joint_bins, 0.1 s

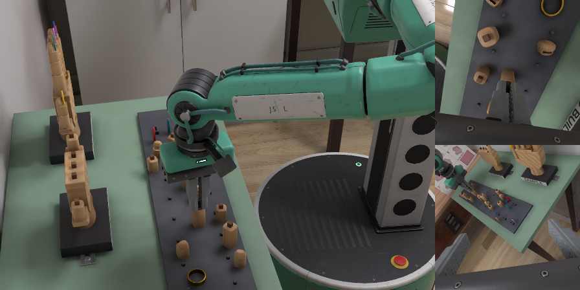R joints 89 44 -74 134 -104 50 -126, 457 8 261, 31 77 -55, 75 -56 -36, 110. L joints -39 99 28 106 93 -77 -56, 477 538 54, 0 1 -100, 97 23 0, 6. Torso joints 549. Base. Camera 515 1314 787, -7 -78 -62, -100 9 0

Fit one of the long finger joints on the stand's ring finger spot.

128 128 128 128 128 128 128 255 130 127 129 128 129 125 128 0 128 128 128 128
